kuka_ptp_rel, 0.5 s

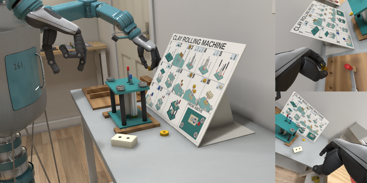R joints 63 66 -20 128 77 -96 33, 448 -302 263, 0 0 -100, 97 26 0, 24, tips 15 19 125, 15 74 125, 6 43 74. L joints 121 64 -121 112 65 -47 37, 546 304 125, 5 14 -99, -94 35 0, 15, tips 15 -31 124, 24 -61 126, 6 -61 125. Torso joints 248. Base. Camera 730 -923 393, -19 94 -29, 98 17 -8

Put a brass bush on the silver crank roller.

R: PTP_REL {A1 -0.20, A2 0.09, A3 0.04, A4 0.08, A5 -0.03, A6 0.14, A7 0.01}
R: GRIP(24.8)
L: PTP_REL {A1 1.77, A2 -16.71, A3 6.25, A4 8.36, A5 -3.44, A6 -19.67, A7 32.62}
L: GRIP(0.0)
